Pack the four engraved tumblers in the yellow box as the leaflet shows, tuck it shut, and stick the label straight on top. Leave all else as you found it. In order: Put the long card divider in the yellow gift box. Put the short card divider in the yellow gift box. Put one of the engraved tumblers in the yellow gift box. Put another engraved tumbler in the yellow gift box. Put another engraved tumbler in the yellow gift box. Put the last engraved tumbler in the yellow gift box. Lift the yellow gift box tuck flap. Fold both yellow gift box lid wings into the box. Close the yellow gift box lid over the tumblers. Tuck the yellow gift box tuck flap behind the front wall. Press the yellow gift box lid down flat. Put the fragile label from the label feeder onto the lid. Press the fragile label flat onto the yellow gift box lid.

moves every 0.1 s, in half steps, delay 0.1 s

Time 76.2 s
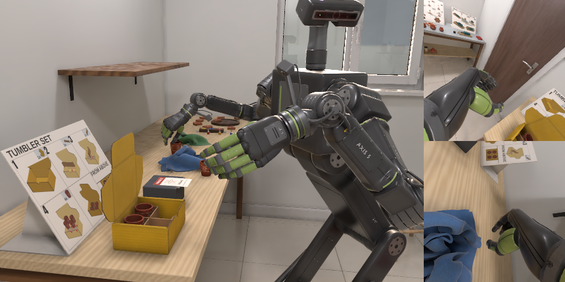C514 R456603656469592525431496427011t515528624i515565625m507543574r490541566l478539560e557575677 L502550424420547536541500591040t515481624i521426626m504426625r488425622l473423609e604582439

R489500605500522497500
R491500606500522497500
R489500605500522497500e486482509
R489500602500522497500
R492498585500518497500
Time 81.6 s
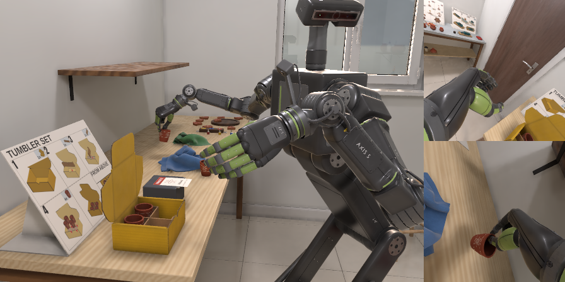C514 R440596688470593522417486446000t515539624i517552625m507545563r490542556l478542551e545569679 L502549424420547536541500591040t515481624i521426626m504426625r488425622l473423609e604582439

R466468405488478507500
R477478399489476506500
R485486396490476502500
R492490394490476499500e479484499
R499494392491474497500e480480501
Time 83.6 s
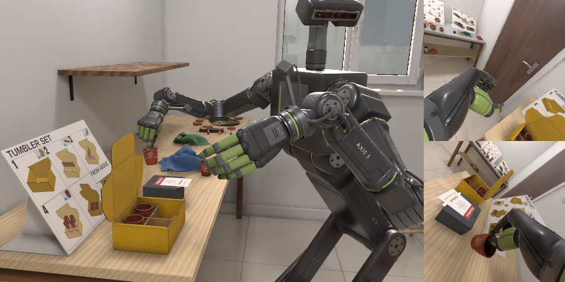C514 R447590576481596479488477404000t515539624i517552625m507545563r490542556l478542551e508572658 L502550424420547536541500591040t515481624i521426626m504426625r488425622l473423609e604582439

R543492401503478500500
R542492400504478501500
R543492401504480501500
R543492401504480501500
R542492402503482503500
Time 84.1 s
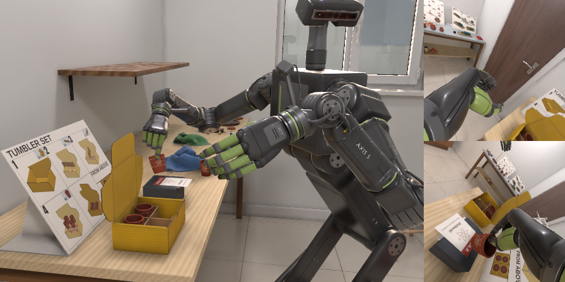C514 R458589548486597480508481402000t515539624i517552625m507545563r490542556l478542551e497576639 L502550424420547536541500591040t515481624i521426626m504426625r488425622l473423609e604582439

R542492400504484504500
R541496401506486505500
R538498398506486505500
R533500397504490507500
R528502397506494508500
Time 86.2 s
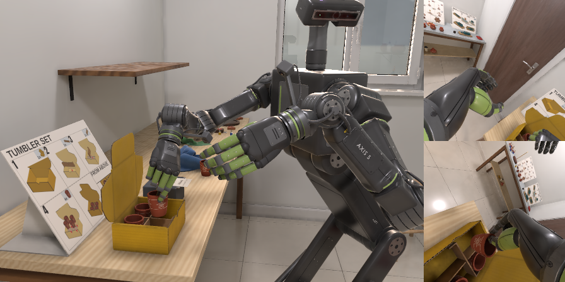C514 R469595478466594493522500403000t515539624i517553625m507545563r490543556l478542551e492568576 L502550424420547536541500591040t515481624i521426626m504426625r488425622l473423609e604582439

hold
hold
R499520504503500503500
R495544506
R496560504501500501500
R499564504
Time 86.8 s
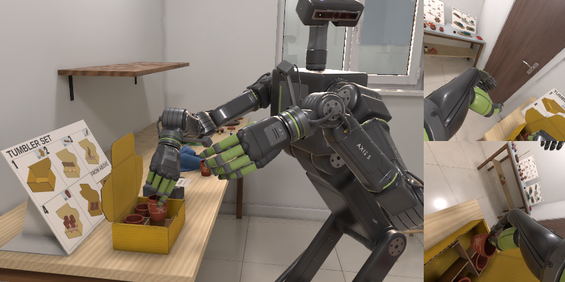C514 R468599479465593494522502403000t515539624i517553625m507545563r490543556l478542551e492570576 L502550424420547536541500591040t515481624i521426626m504426625r488425622l473423609e604582439

R503552503
R503536503
R501526501
R500520503t501508497i500492497
R502510504t500503499i500497499
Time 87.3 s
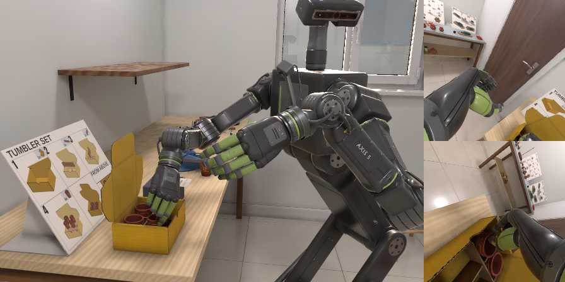C514 R468613479465593494522502403000t515539624i517553625m507545563r490543556l478542551e495576577 L502550424420547536541500591040t515481624i521426626m504426625r488425622l473423609e604582439

Rt500499500i500501500
Rt500497500i500503500
Rt500495500i500505500
R501498501t500494500i499508500m500499505r500498503l501498502
Rt500496500i499506500m500499504r500498507l500499503
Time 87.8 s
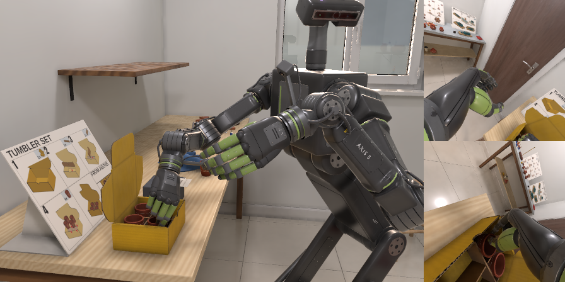C514 R468614479464593494522502403000t515536624i517556625m507545563r490543556l478542551e495577577 L502550424420547536541500591040t515481624i521426626m504426625r488425622l473423609e604582439

Ri499503500m500499508r500500505l501498506
Rr500500503l500499504
Rr500500502
Rm499500502r500500502l500500502
Rm499500502r500500502
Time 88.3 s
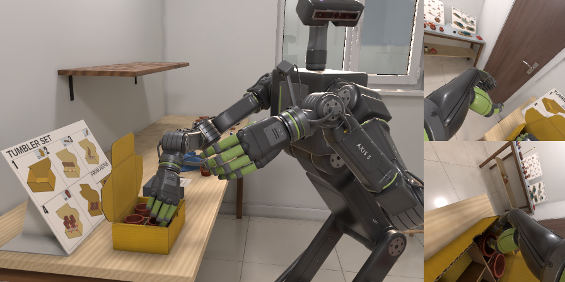C514 R468614479464593494522502403005t515532624i516562625m507543571r490541563l478539557e495577577 L502550424420547536541500591040t515481624i521426626m504426625r488425622l473423609e604582439

Rm500500502r500500502
Rm500500502l501500501
Rl501500501
Rr500499501
R502496504l500500501
Rr500499501
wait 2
R501470501
R500442506501500501500t500495500i499505500
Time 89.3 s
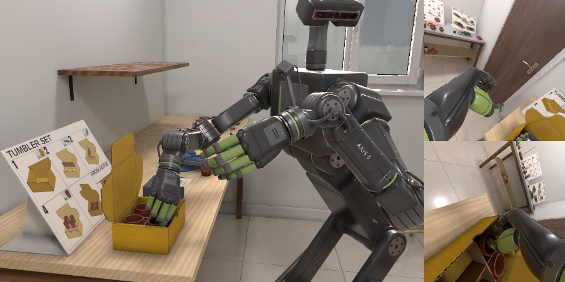C514 R468614479464593494522502403005t515532624i516562625m506543574r490540566l479539560e495577578 L502550424420547536541500591040t515481624i521426626m504426625r488425622l473423609e604582439

R498426523499500504500
R496428545496502507500e472480542
R491452577495500514500
R489480599492500520500
R488496609489500520500
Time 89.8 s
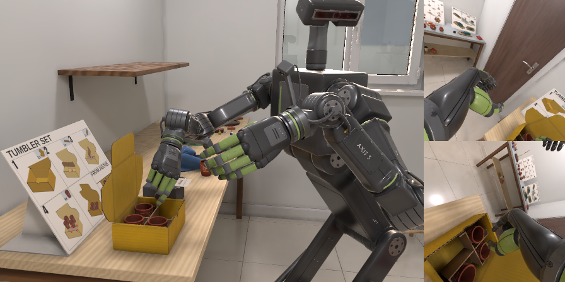C514 R467598488458590492522502402012t515527624i515566625m506543574r490540566l479539560e490573587 L502550424420547536541500591040t515481624i521426626m504426625r488425622l473423609e604582439

R487496611491500519500
R485496609491500519500
R482498607492500517500
R475498606495500514500
R468496604498500511500
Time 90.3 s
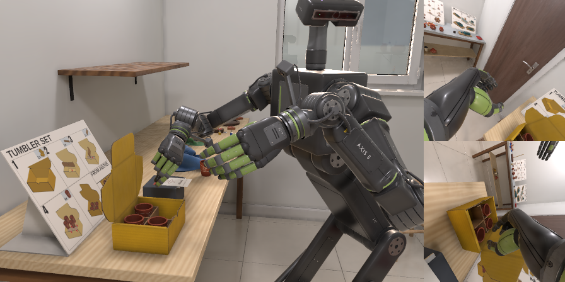C514 R462597517442580484522497402012t515527624i515566625m506543574r490540566l479539560e491578619 L502550424420547536541500591040t515481624i521426626m504426625r488425622l473423609e604582439

R461494600499500507500
R455494601
R449492595
R445492591501500499500
R441492590501502496500
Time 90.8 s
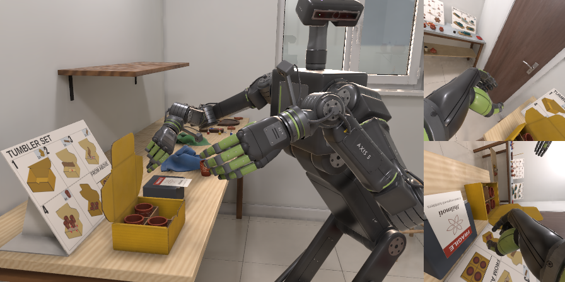C514 R451596544438577483522497403012t515527624i515566625m506543574r490540566l479539560e497571645 L502550424420547536541500591040t515481624i521426626m504426625r488425622l473423609e604582439

R439492591503502494500
R441492590504502496500
R441492587
R439494588501504499500
R442496588503506500500
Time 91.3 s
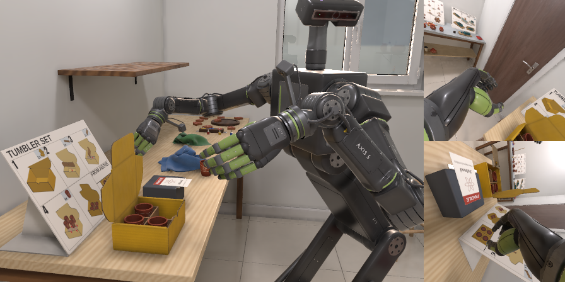C514 R435594568440579485521498402012t515527624i515566625m506543574r490540566l479539560e502563657 L502550424420547536541500591040t515481624i521426626m504426625r488425622l473423609e604582439

R441496590503506500500
R441496587503504500500
R441496587503504503500
R445496582503506503500
R456498568
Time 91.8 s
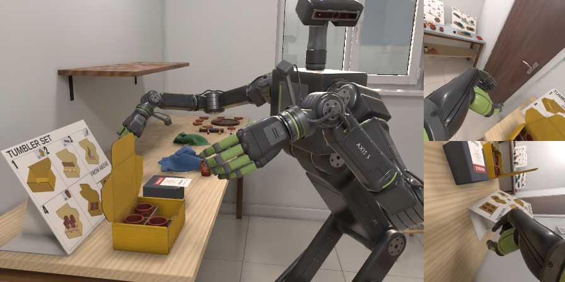C514 R419593592440579489517499401012t515527624i515566625m506543574r490540566l479539560e504560660 L502550424420547536541500591040t515481624i521426626m504426625r488425622l473423609e604582439

R468496549501504501500
R484498526
hold
hold
hold
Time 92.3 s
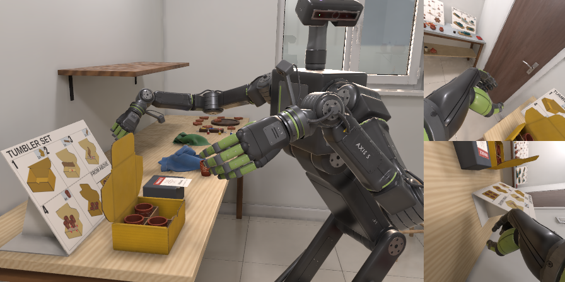C514 R411593603439579491514500401012t515527624i515566625m506543574r490540566l479539560e503560659 L502550424420547536541500591040t515481624i521426626m504426625r488425622l473423609e604582439

hold
hold
R501498499
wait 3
B500502498
B499509490
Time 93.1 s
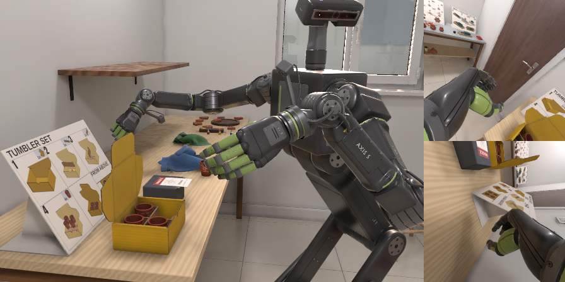C514 R411593603439579492514501401012t515527624i515566625m506543574r490540566l479539560e502560659 L502550424420547536541500591040t515481624i521426626m504426625r488425622l473423609e604582439

B497518479
B496528469
B496538459
B495546450
B495552443
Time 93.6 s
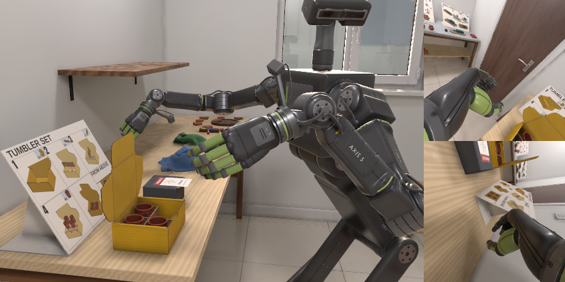C514 R421593609438579497505500400012t515527624i515566625m506543574r490540566l479539560e517560656 L495549423423547543549500587040t515481624i521426626m504426625r488425622l473423609e599582428

B495557437
B495561432
B495564429
B495564429
B495563430
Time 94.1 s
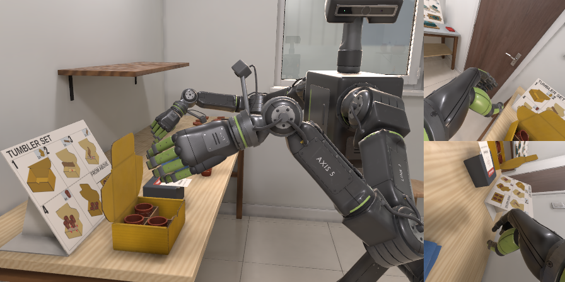C514 R450593618440579512481500402012t515527624i515566625m506543574r490540566l479539560e555560641 L477550419436547560568500573040t515481624i521426626m504426625r488425622l473423609e579582400

B495562431
B495558435
B495553442
B495547449
B495538457
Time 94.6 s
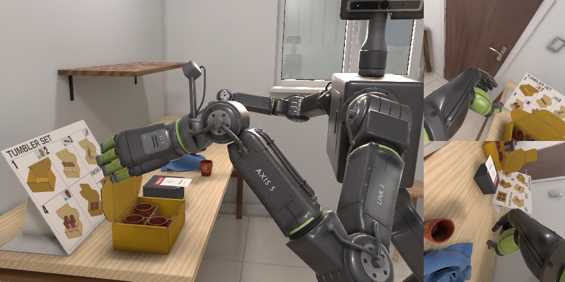C514 R481593620444579527457501410012t515527624i515566625m506543574r490540566l479539560e588560616 L458550420453547574584500554040t515481624i521426626m504426625r488425622l473423609e552582377

B496530466
B498521477
B499511488
hold
hold
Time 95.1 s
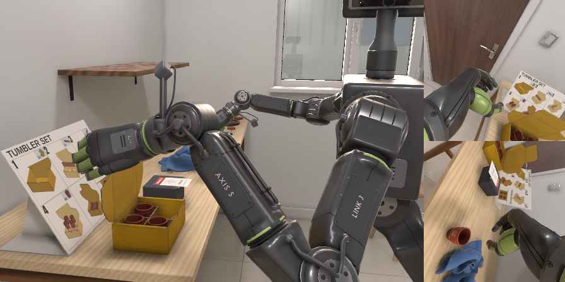C514 R495593618448579533447501415012t515527624i515566625m506543574r490540566l479539560e601560603 L449550423461547579590500544040t515481624i521426626m504426625r488425622l473423609e538582369

hold
hold
hold
hold
hold
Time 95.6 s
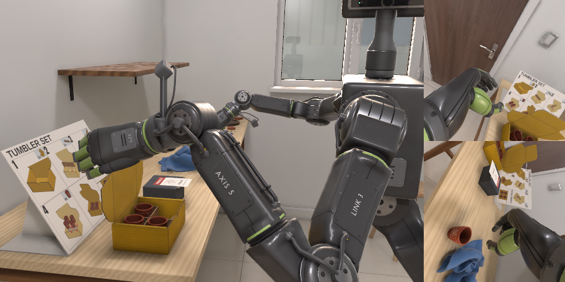C514 R495593619448579533447500415012t515527624i515566625m506543574r490540566l479539560e601560603 L450550423461547579590500544040t515481624i521426626m504426625r488425622l473423609e538582369

hold
R503520503i500499500
R502540504t501505500i501494499m500500499r500500499l500500499
R502548504500498500500t500500501i500499500m500500501r500501500l501500500
R502540504t500500501m500500501r500500501
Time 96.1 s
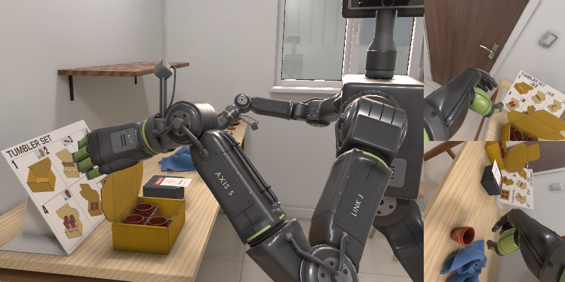C514 R495598619448579533447500415011t515528624i515565625m506543574r490540566l479539559e601562602 L450550423461547579590500544040t515481624i521426626m504426625r488425622l473423609e538582369

R501524501m500500501r500500501l500500501
hold
R503498500t500500499
hold
R501500499
R497514492499500501500
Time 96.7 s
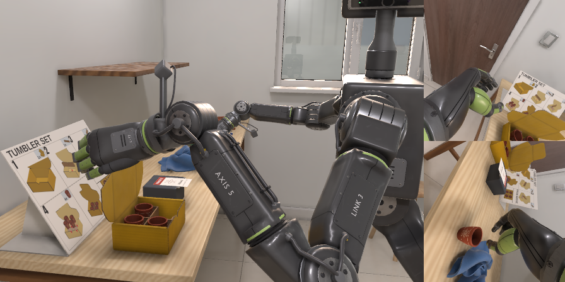C514 R495604620448579532448500415011t515528624i515565625m506543575r490540566l478539560e601564601 L450550423461547579590500544040t515481624i521426626m504426625r488425622l473423609e538582369

R492530485
R494538486
R497538489
R500534494
R501528499
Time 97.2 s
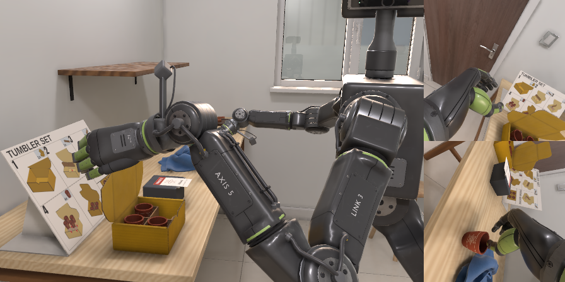C514 R493612617447579532448500415011t515528624i515565625m506543575r490540566l478539560e599568600 L450550423461547579590500544040t515481624i521426626m504426625r488425622l473423609e538582369

R501516499
hold
hold
Rt500504500i500495500
R503498500
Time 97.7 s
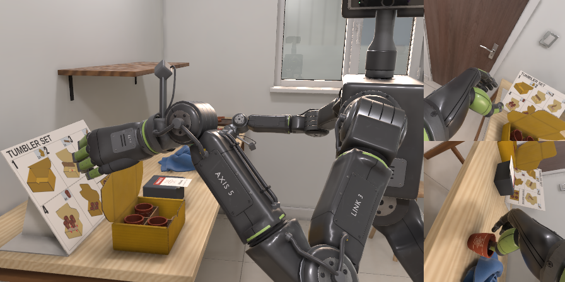C514 R493616617447579532448499415011t515528624i515565625m506543575r490540566l478539560e599570599 L450550423461547579590500544040t515481624i521426626m504426625r488425622l473423609e538582369

Ri501494500
Rt500503500i501494500
Rt500503500i501495500
Rt500503500i501494500
Rt500503501i501494500
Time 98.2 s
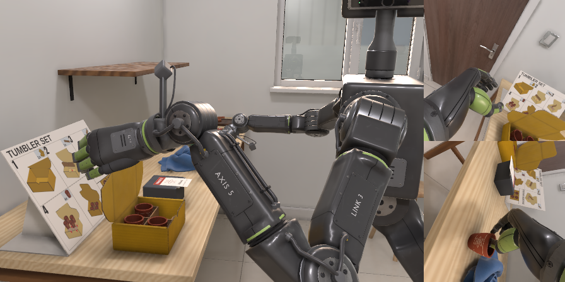C514 R493616617447579532448500415001t515534624i516556626m506543575r490540566l478539560e599570599 L450550423461547579590500544040t515481624i521426626m504426625r488425622l473423609e538582369

Rt499503500
Rt500504500
Rt500506500i500499500
Rt500504499i500495498m500500499r500500499l501500499
Rt500507497i501489496m500500497r500500497l501500498
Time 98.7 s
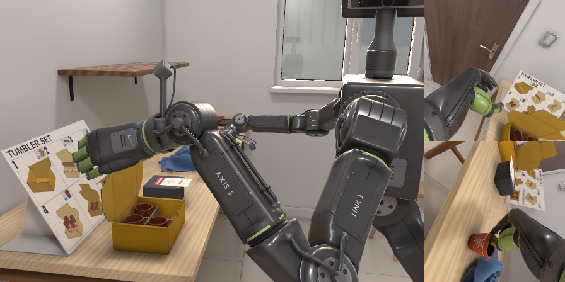C514 R493616617447579532448500415000t515537625i517553626m506543575r490540566l478539560e599570599 L450550423461547579590500544040t515481624i521426626m504426625r488425622l473423609e538582369

Rt501510496i502486495l501500497
Rt502513495i502490496m500500497r500500497
Rt502515495i502492497m500500497r500500497l500500497
Rt501513496m500500497r500500497
Ri501492497m500500497r500500497l500500498
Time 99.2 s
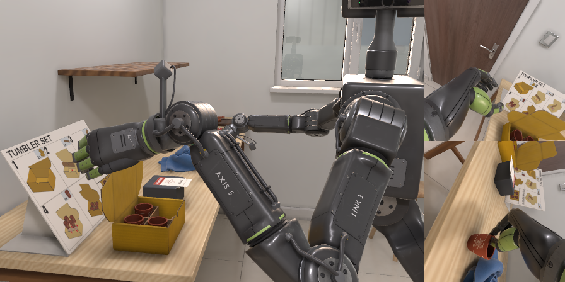C514 R493616617447579532448500415000t515535625i518549625m506543570r490540562l479540556e599570599 L450550423461547579590500544040t515481624i521426626m504426625r488425622l473423609e538582369

R501492499t501513496m500500497r500500497l501501498
R501470499
R500444492t502513496m500500497r500501497l500501498
R495434465500498500500
R488440431501494499500e500476508
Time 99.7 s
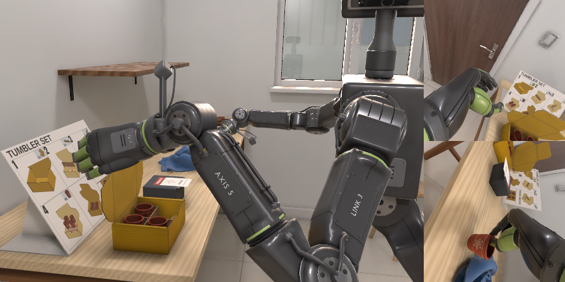C514 R493609615447579532448500415000t515535625i517549625m506543566r490540558l479541553e600568600 L450550423461547579590500544040t515481624i521426626m504426625r488425622l473423609e538582369

R483456410501492499500i501493497m500501498r500501499l500501498e495482506
R480468399500492500500
R479474393499492501500
R481472395499492501500m500501499r499501499
R481474395500490500500
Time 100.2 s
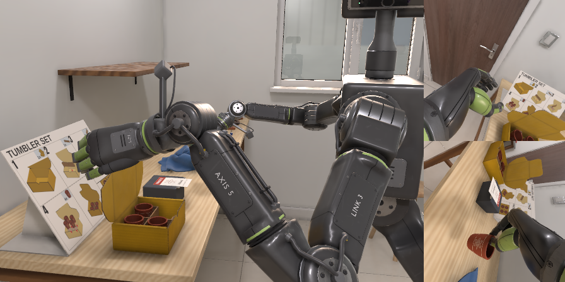C514 R487599590445579528454500411000t515535625i517549625m506544563r490541557l478542551e598565601 L450550423461547579590500544040t515481624i521426626m504426625r488425622l473423609e538582369

R481474395500490500500
R482476396499490501500
R482474396499490501500
R482474396500490500500
R482474396500490500500e443500476
